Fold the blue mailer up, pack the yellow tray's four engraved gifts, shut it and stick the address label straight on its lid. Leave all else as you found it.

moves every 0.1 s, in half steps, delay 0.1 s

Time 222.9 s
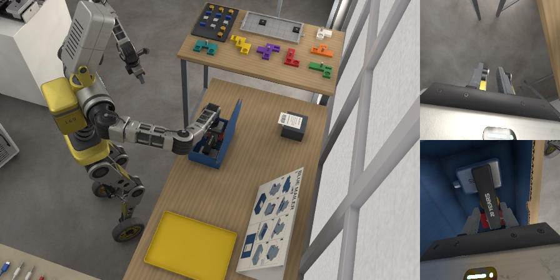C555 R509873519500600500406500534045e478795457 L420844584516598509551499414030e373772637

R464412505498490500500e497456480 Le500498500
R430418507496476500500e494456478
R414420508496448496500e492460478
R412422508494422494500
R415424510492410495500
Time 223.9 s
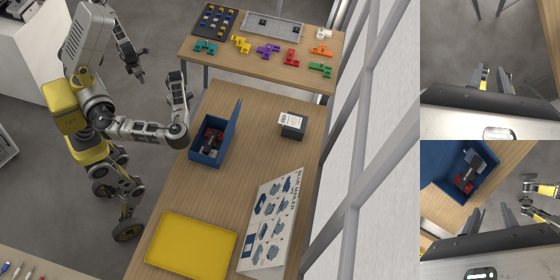C555 R471827524513599501431509428045e475774453 L420844584516598509551499414030e372772637

R413422514502426494500e493456521
R419428514502446496500e492458527
R449456510500470498500
R480484505
R496498502500498502500
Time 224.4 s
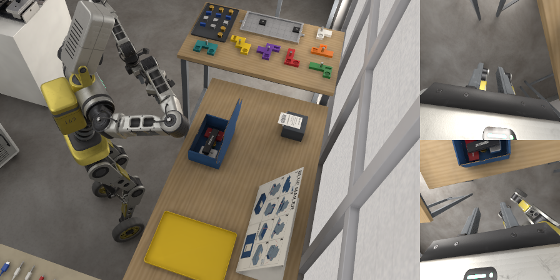C555 R453811527516598508475512404045e474765457 L420844584516598509551499414030e373772637

R500500500
B501500501
B507500507
B518500520
R502502504 B532501534
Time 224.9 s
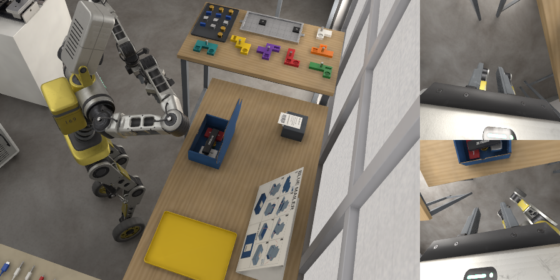C555 R454811529516598509477513404045e478766461 L420843585516598509552499415030e372772639

L502502504 B544502547
B553503556
B559503563
B562504567
B562504567
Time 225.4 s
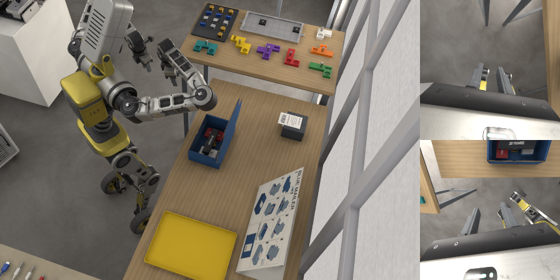C555 R471811562513598512496512401045e510766504 L427843610513598512568499427030e368772654

R498500502 B559504564
L498500500 B553503558
B544502549
B533501537
B521501523
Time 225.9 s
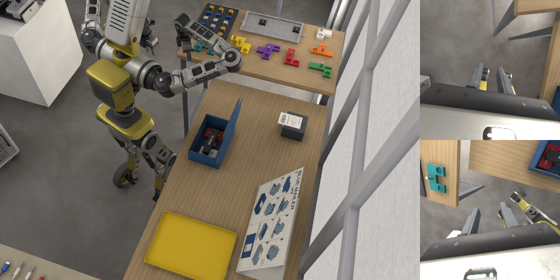C555 R482811601510598514518512402045e531766549 L428844639510598514582499443030e362772667

R500498496 L500498496 B509500509
B501500497
B499500488
B499500481
B500500474
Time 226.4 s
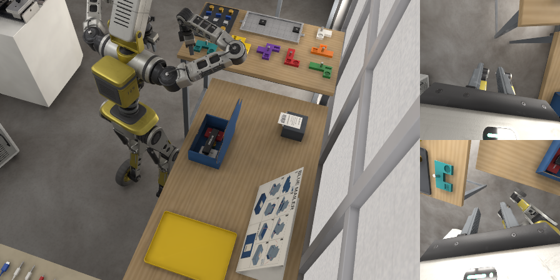C555 R483811604510598514518512402045e532766549 L429843641511598514583499444030e365772670

R502502498 L502500500 B501500467
B501500460
L502500500 B500500453
B500500447
B500500441
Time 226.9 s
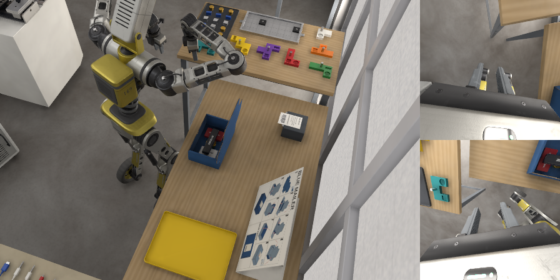C555 R490811593512598513504512401045e530766529 L442844638512598513574499432030e384772676

B500500435
B500500431
B500500427
B500500424
L502500500 B500500421
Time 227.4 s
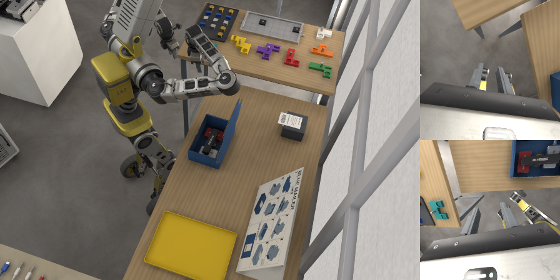C555 R497811571515598509478512403045e518766499 L462844627515598509554499416030e417772679

R500500498 B500500419
B500500417
B500500417
B500500417
B500500418
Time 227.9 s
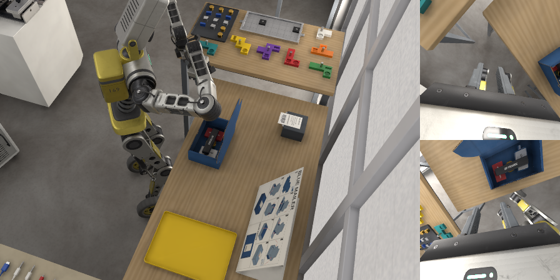C555 R497811544517598504449512415045e495766468 L482844608517598504525499403030e455772671

B500500420
B500500422
B500500425
B500500429
B500500434
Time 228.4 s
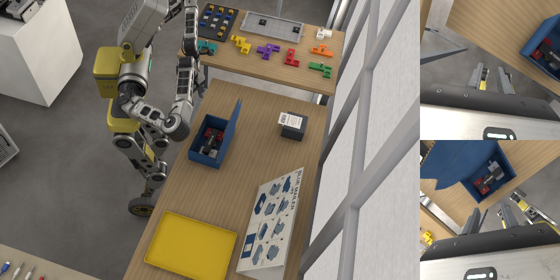C555 R490811519518598499427512433045e466766447 L494844584518598499495500400030e486772653

B500500439
B500500444
B500500449
L498500502 B500500456
R502500502 B500500463
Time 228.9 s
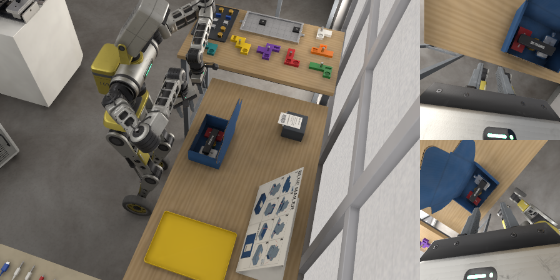C555 R480811503517598495414512451045e443766438 L498844566517598495474500403030e504772636

B500500470
B500500478
B500500485
hold
hold
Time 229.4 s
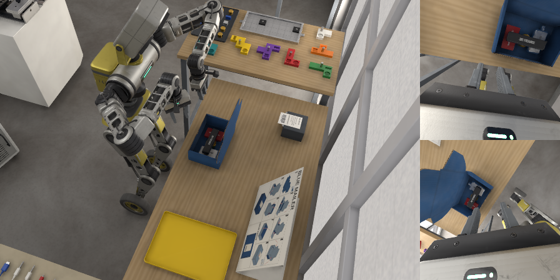C555 R475811497516598494410512459045e434766437 L498844558516598493465499406030e510772629

hold
hold
hold
R516544497498492500500 L540510505502490506500
R532588494498480502495 L581518510503476514500
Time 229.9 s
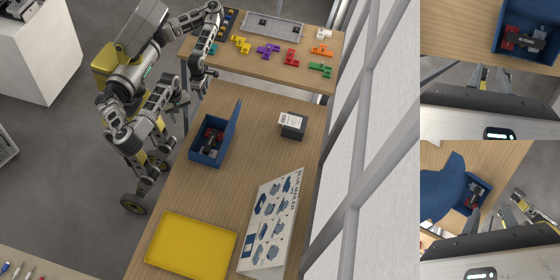C555 R476815497517598493411512457045e435768436 L501844559515599494468500405030e510773630

R541604491496466504500 L595524511504450528500
R539602491494454504495 L591522510505426540500
R537602491492448503500e522546504 L587520508499416546500
R539602491492448503495 L586520504491414547500
R539602491492448503500 L590520502483414545500
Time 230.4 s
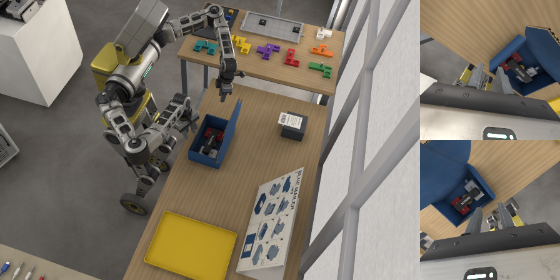C555 R487843494515599494435505424030e441782436 L526850561481598493533500406030e511781631

R539602491492450501500 L594518497475416540500e504542502
R539602491494456498500 L598516491468414534500e500540506
R535598491494466498500 L597514483466416531500
R522582494496482500500 L575512459470432522500
R510564497 L546508437475450512500
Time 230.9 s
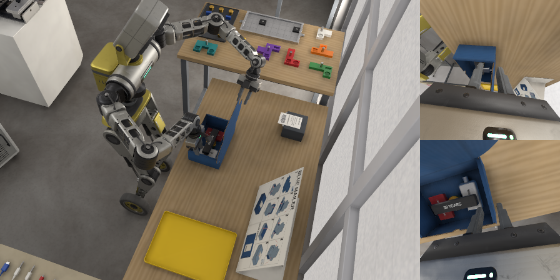C555 R496869493516599494465500406030e447795440 L550854556472580448589501454030e512793630

R502556498 L519502451486472503500
R500552500500500498500
R500532500 L500500494
R500510500500500500495 L500500498500500500500
hold
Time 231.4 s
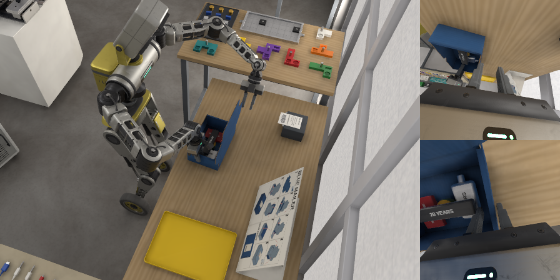C555 R496880492516598494465500406025e448800441 L553855550478577440594500465030e512795629

R500500500500500500495
hold
R500500500502500500495
hold
R500500504500500498495
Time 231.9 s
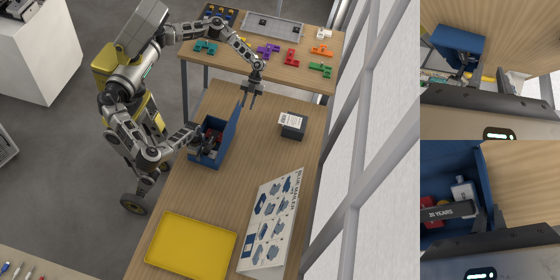C555 R496880492516599494465500406016e447800441 L553855550478577440594500465030e512795629

hold
R500500504500498500497
hold
hold
R502502504502498500497
R502504504 L496500498498500500500
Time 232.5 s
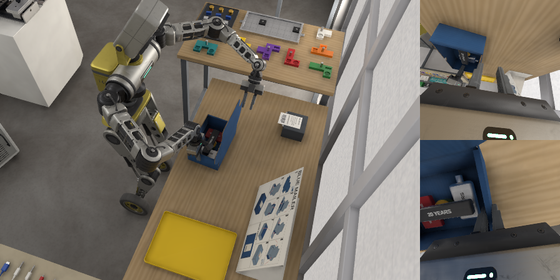C555 R496880492516598493465499406010e447800441 L553855550478577440594500465030e512795629

L480500501496500500500
L462500503492500503510
L456500497488500505500
L459500487486500507525
L464498475482500507500
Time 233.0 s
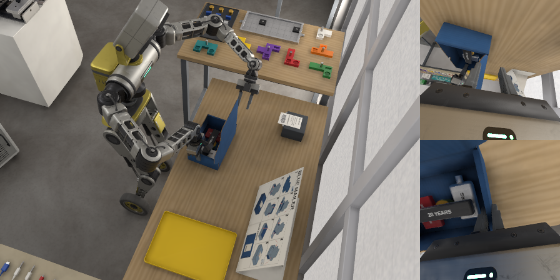C555 R496880492516598493465499406010e447801441 L546855551477572435594499465053e509796636

L466500466480500507513
L469502456478500508500
L468502452479498510500
L468502450480498507500e501522490
L472502452484500505495e503516486
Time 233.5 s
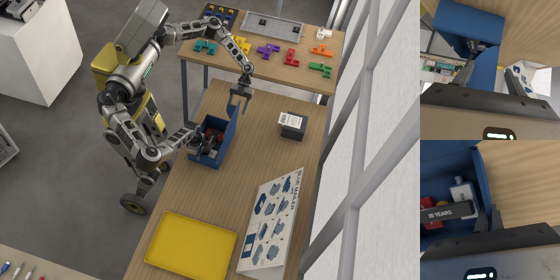C555 R496880492516598493465500406010e447800441 L537855541471558424594501465068e508803636

L483502455e507512479
L493502458496498500495e510508475
L500500466
L502500476500500500495
L503500488
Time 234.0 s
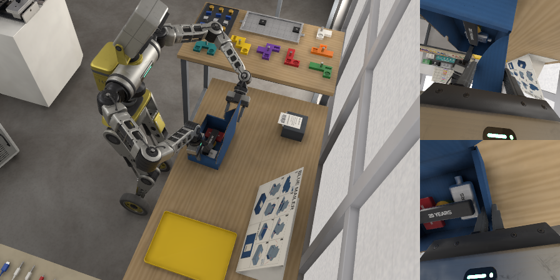C555 R496880492517598493465500406010e448800441 L533855530471553420594500465053e510804630

L502500494500500500495
L502500498
L502500500500498500495
hold
L500502500500500500495
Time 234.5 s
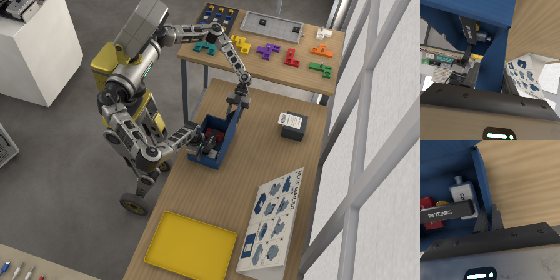C555 R496880492517598493465500406010e448800441 L534855529471553420594500465044e511804630

hold
L500502500500500500495
hold
L502502500500500500495
hold
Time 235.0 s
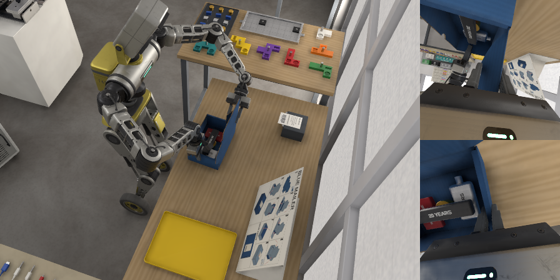C555 R496880492517598493465500406010e448800441 L534855529470553420594500465031e511804629

L502500500500500500495
hold
L500500500500498500495
hold
L500502500500500500497
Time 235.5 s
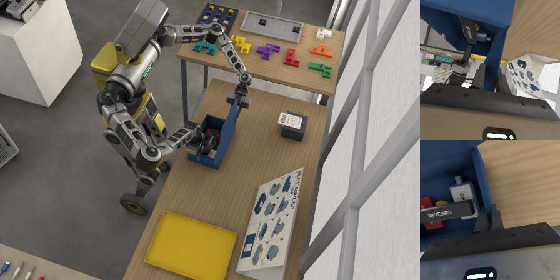C555 R496880492516598493465500406010e448800441 L534855529471553420594500465022e511804630

hold
hold
hold
R500504502502498500521
hold
R500502500500500500500
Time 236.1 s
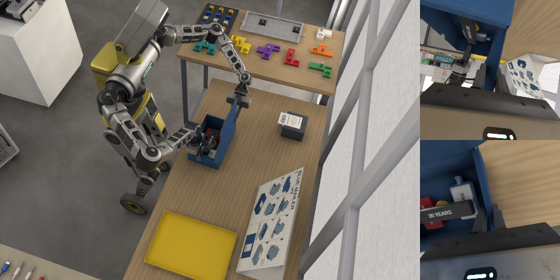C555 R496880492517598494465500406031e447801441 L534855529471553420594499465020e511804630

hold
R498482502
R492450503
R488426505
R486420505e493454492
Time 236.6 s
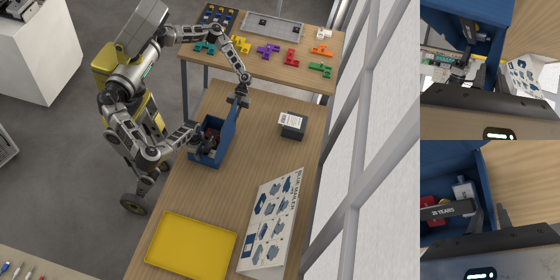C555 R495873493517598494465500406031e446796439 L534855529471553420594500465020e511804630

R491416489500502502500
R499410458500508504500
R502406438507526512504 L500500500
R499406434514552523500
R501406436520568531500
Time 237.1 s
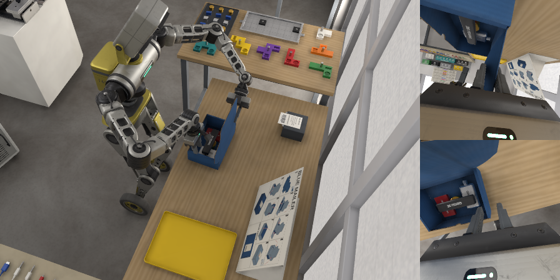C555 R493849484510599496452501412035e438784434 L534855529471553420594500465020e511804630

R504404440524574530500
R521408450528576526500
R548418467531574520500
R579442488535574516500e540488523
R603472513537574511500e554500532
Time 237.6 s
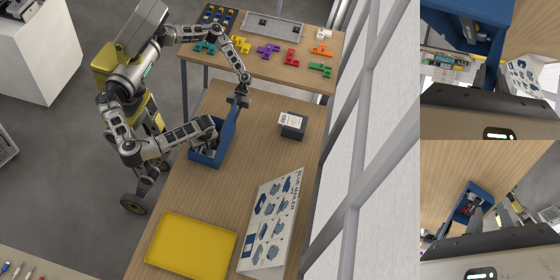C555 R501824471492597524407501464035e439779435 L534855529471553420594500465020e511804630

R617490534536574505500
R618494548536576499500
R603496567532566494500
R577498591524550492500
R546500583514530495500
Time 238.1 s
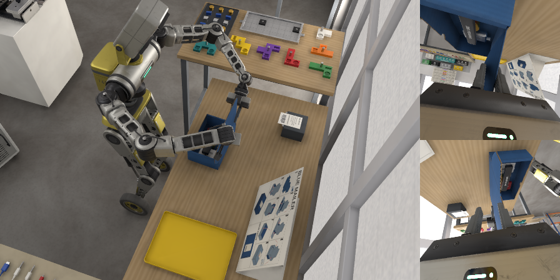C555 R529821483515583553404500528035e451783443 L534855529471553420594500465020e511804630

R519502543
R505502512
R500502500500500498500
hold
hold
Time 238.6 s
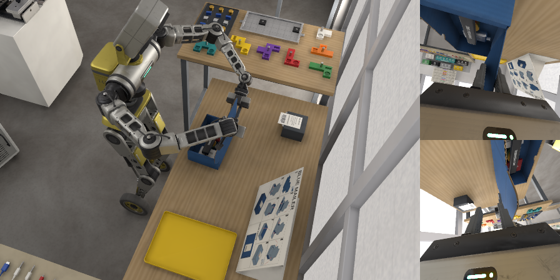C555 R533821492521581555407500537035e452783444 L534855529471553420594500465020e511804630

R500500502
hold
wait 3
R477502514494500502500 L505502492500502500500
R456504525488500505508e477476486 L509502483500502500490
R454512523488500505500 L505502486500502500490
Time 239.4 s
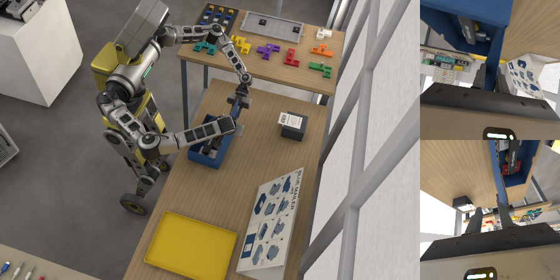C555 R529821494520583551407500537034e450781442 L535855528470553421593500464014e511805627

R459528519488500505520 L504500494500500500486
R467550514486498507500 L504500498
R475566510486498507504 L504500498500498502500
R486570505488500505500
R496564498490500503494
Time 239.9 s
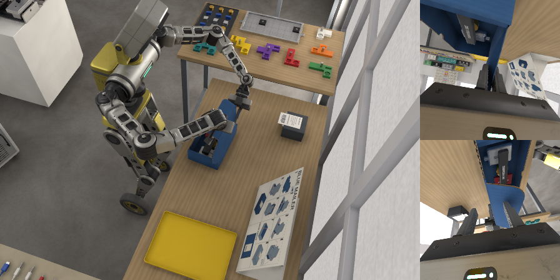C555 R521831498516589542407500536058e448781441 L535855527469553421593499462010e512805626

R500554498
R502548498496500500484
R504538498
R508528495
R506518496
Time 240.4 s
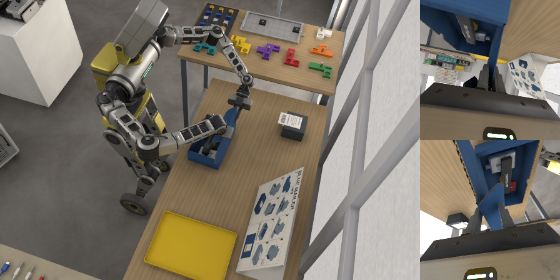C555 R521840498516590540407500536036e450784442 L535855527468553421593500463008e512805626

hold
hold
R502506498498500500487
hold
R502504498500500500500
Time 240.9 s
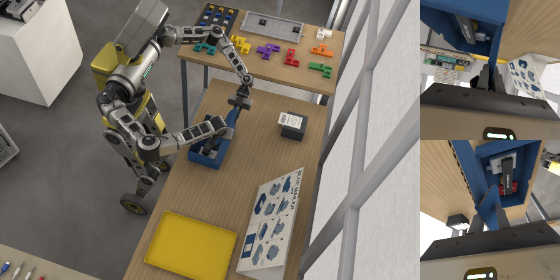C555 R522841498515591539407500536025e450785442 L535855527468553421593500463008e512805626

hold
R502500500
R500488500508500497500
R500468496514500493531
R498442476514500493500
R498434450512500495488
